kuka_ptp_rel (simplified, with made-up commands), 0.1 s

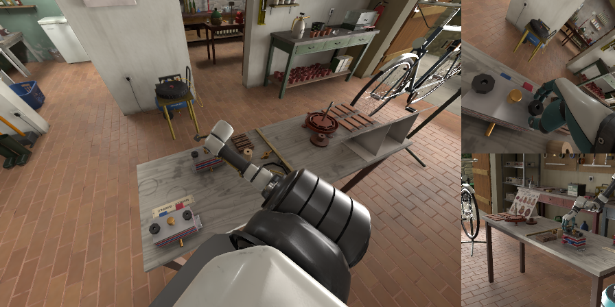R joints 7 32 97 9 -74 38, 468 -462 119, 0 -2 -100, 83 -55 1, 40, tips 15 19 124, 23 74 126, 7 74 125, -10 40 66, -21 39 59. Torso joints 429. Base. Head -50 49. Camera 42 -65 729, 42 -51 -75, -77 -64 0

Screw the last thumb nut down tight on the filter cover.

PTP_REL {A1 -0.42, A2 3.30, A3 -0.64, A4 9.36, A5 2.86, A6 -10.53}
